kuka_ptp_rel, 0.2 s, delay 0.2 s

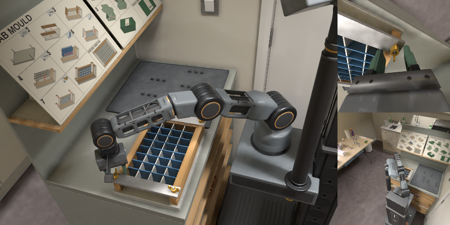R joints -41 56 41 0 84 -87, 528 402 101, 0 0 -100, 79 62 0, 46. Torso joints 439. Base. Camera 18 934 968, 34 -66 -67, -92 -37 -10

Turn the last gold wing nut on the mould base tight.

PTP_REL {A1 -0.52, A2 -4.98, A3 8.73, A4 0.01, A5 -3.79, A6 -0.33}
